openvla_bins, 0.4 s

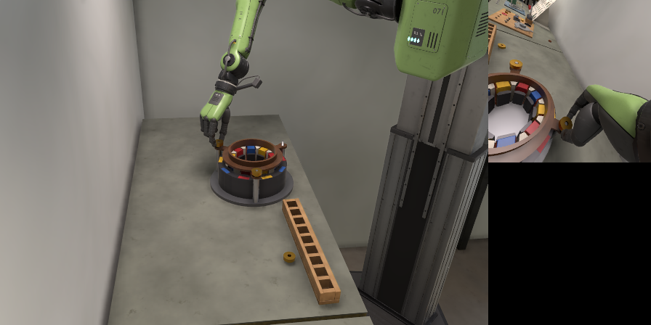R -77 -66 1322, -1 87 50, -58 40 -71, 11, tips 15 29 124, 17 65 126, 6 45 71, -10 42 63. Base. Camera 725, 2 -86 -50

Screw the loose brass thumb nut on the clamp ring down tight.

128 128 128 128 128 128 52 119 108 133 129 146 133 128 128 128 128 128 128 128 128 128
